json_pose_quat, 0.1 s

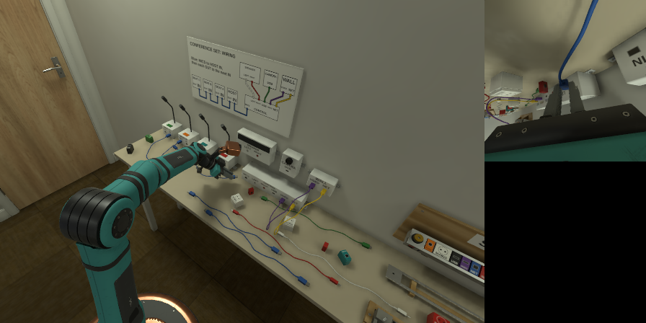R 729 266 62, 61 -40 -68, 55 84 0, 15. Base. Camera 180 -367 880, 53 54 -65, 74 -67 5
{"arm": {"position": [0.729, 0.266, 0.062], "rotation": [0.382, 0.262, 0.879, -0.116], "gripper": 0.015}, "base": [0.000, 0.000, 0.000]}

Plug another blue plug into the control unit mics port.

{"arm": {"position": [0.723, 0.252, 0.060], "rotation": [0.392, 0.158, 0.903, -0.069], "gripper": 0.000}}
